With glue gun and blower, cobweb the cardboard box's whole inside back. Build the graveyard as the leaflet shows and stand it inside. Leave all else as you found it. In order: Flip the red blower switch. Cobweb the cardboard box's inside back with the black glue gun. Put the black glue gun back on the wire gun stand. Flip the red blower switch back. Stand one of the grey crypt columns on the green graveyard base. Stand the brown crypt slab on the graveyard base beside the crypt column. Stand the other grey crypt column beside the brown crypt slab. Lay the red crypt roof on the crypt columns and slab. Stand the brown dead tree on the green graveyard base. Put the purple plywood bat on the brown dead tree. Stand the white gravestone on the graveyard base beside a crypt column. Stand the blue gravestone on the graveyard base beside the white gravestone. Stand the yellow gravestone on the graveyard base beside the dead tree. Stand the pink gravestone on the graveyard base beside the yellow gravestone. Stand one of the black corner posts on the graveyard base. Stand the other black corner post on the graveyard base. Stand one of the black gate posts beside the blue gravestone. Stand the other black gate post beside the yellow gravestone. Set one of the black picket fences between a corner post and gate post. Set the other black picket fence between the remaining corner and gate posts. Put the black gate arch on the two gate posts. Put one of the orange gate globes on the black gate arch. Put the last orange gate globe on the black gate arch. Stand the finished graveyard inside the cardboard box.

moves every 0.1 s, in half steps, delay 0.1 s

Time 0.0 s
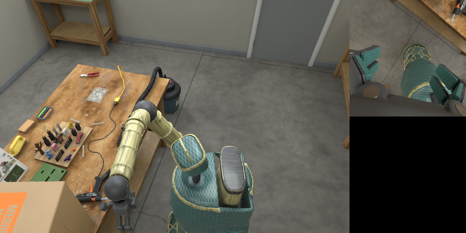C548 R444767355500600500501500600112e455738471

hold
R500496500
R500488500e500488500
R500478500e500476500
R502468499e498464501
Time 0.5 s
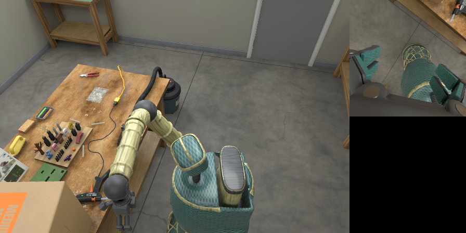C548 R443765355500600500501500600112e455737471

R500458500e500458500
R500448500e503454498
R500446500e503456498
R502452499e502458499
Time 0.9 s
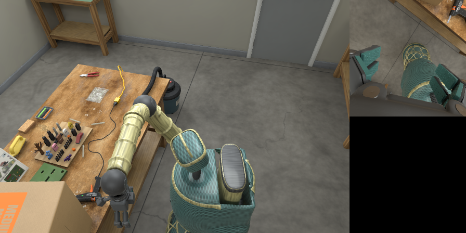C548 R443755355500600500501500600112e456728471

R500458500e500458500
R500460500e500458500
R500458500e500458500
R500458500e502458499
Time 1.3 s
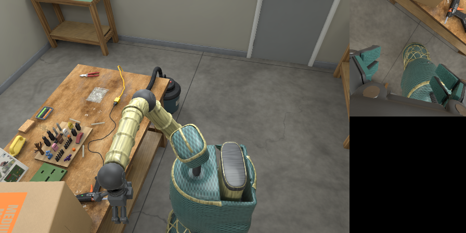C548 R443746355500600500501500600112e456719471

R500460500e500458500
R502460499e500458500
R500458500e500458500
R500458500e500458500
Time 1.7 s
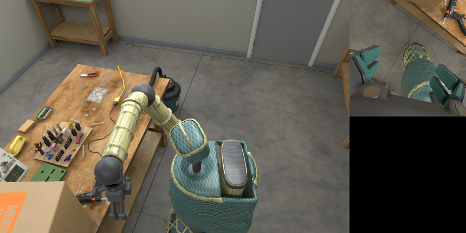C548 R443736355500600500501500600112e456708471

R500458500e500458500
R500460500e498458501
R502460499e498458501
R502458499e500458500
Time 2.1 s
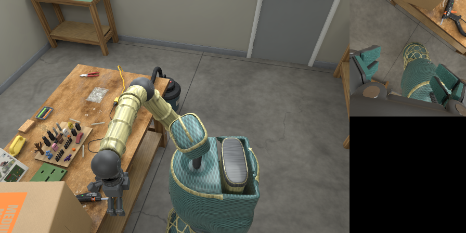C548 R443728355500600500501500600112e456701471

R500458500e500458500
R500466500e498460501
R500476500e495466503
R500488500e497480502
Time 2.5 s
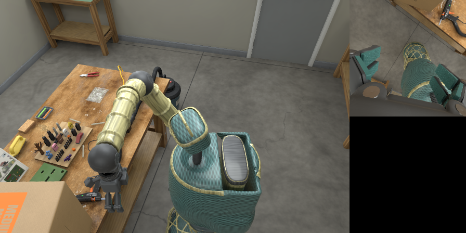C548 R444719355500600500501500600112e455690471

hold
hold
hold
hold
R500500500
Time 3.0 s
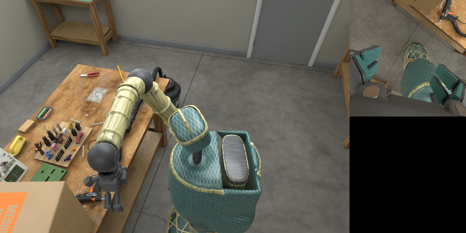C548 R444719355500600500501500600112e455690471

R497502507
R491504515500500500497
R485510529500498500500
R478516543500498500494
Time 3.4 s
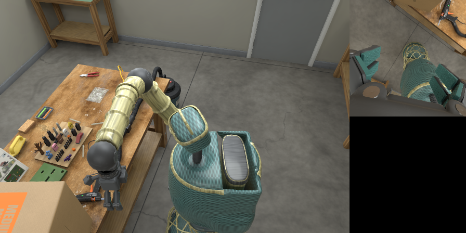C548 R442720357500600500501500600109e455690473

R472524559500498500500e477512560
R466526572500496500497e471518573
R459532584500496500500e472522582
R456534590500496500496e477524589
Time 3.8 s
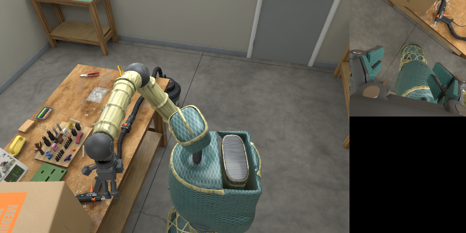C548 R436725371499600500498500600102e451692485

R454534592500496500500e478526588
R454534592502494499497e480530587
R453536590e482532586
R453536590500496500496e485536584
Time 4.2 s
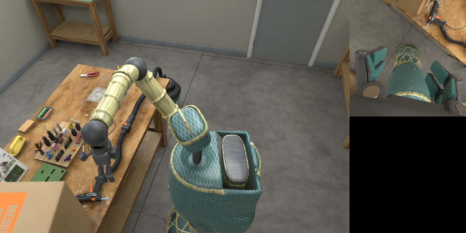C548 R424734393500600500495500600095e444700510

R454536592500496500500e488538584
R456536593501496502496e488540581
R454536592501496502500e492540579
R455536589502494499497e495544577
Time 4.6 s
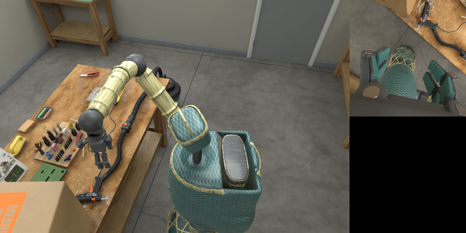C548 R415741411499600500492500600086e442706524

R456536590502494499500e496546574
R454534592501496502496e500548574
R454536592501496502500e504548572
R456536590502496499496e504548569
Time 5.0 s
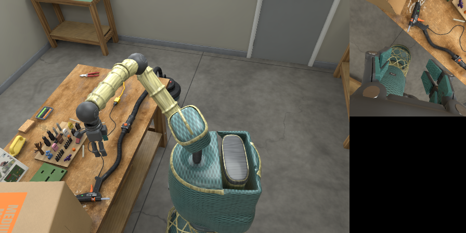C548 R405749430499600500488500599079e441716540

R456536590502496499500e505550566
R453536590500496500497e508550564
R454536592501496502500e510550560
R454536592501496502496e513550556
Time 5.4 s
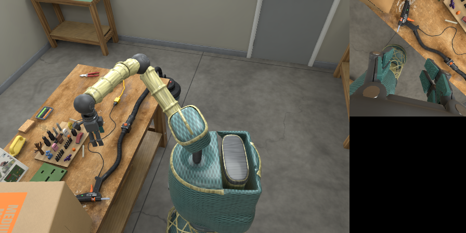C548 R395757450500600499485501599071e443728555

R455536589501496502500e513550553
R455536589502496499496e518546550
R456534590502494499500e533524543
R456536590501494502497e536522541
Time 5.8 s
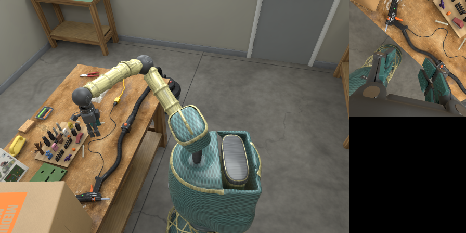C548 R385765470500600500482500598063e446739568

R456534590501496502500e526534540
R454536592501496502496e515544538
R452536591501496502500e514544536
R453536590501496502496e513540532
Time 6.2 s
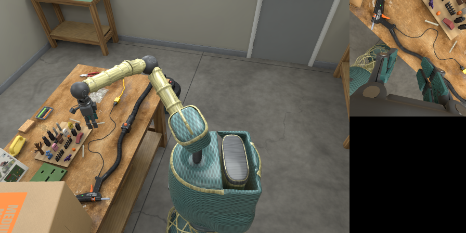C548 R374774493500600499477501597056e452748579

R455534589501496502500e513538527
R455534589503496501496e512536526
R454538592502496499500e511536524
R453536590500496500496e510530520
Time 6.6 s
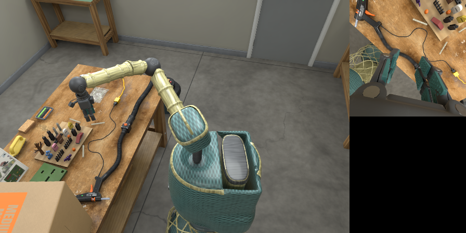C548 R365781510500600500475500597047e454755583

R454536592501496502500e509532518
R455534589501496502497e505530516
R455534589501494502500e503526512
R455534589501494502496e501520509
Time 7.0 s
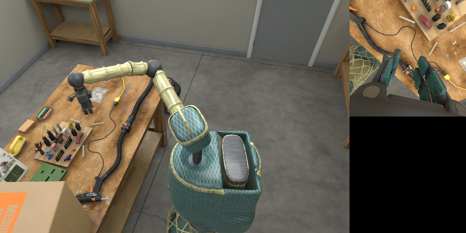C548 R354790532501600499471501596040e456763588

R458532582e497520507
R462528574501498502500e496518505
R468524561501496502500e495514503
R474518545e496508500
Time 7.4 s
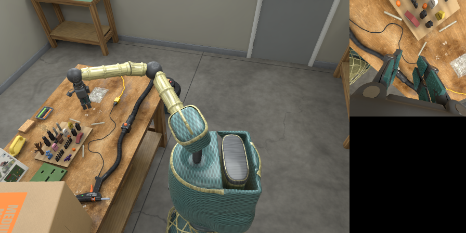C548 R346797549501600499468501595036e456767589

R482510528e494504499
R489504517503500501497
R495500508
hold
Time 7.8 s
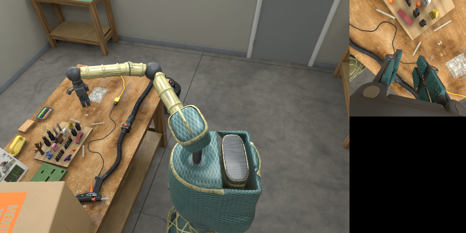C548 R343798554500600500468501595033e455768589

R501498497
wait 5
R501498497
hold
R501498497
R501498497
hold
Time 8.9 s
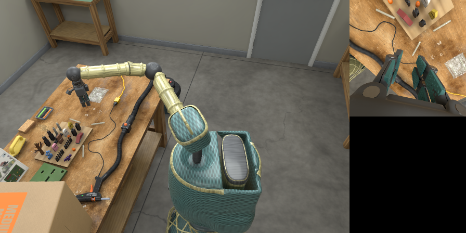C548 R343798554500600500468500595033e455768589

hold
B500500498
B500500493
B499500486
B498500479
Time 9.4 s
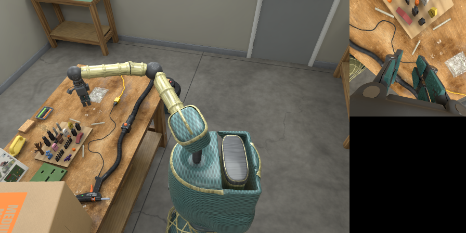C548 R345798556500600500469500595033e456767589

R504498500 B498500472
R504498500 B497500464
B497500457
R503498501 B497500451
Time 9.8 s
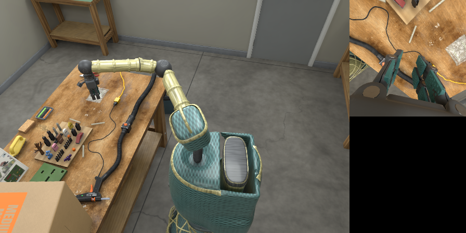C548 R362798576500600500480500598033e478768597

B496500446
R502498499 B495500440
B495500435
B495500430
